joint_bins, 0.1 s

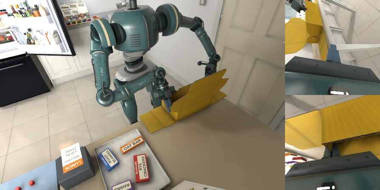R joints 43 22 -80 117 15 -98 86, 395 -38 897, 53 -4 -85, 8 100 0, 2. L joints -36 70 -5 93 154 -52 -33, 305 343 866, 37 -83 -42, -16 38 -91, 0. Torso joints 474. Base. Camera 866 -446 1513, -69 36 -63, 52 85 -8

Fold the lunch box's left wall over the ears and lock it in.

128 128 128 128 128 128 128 0 133 120 127 122 119 124 130 3 128 128 128 128
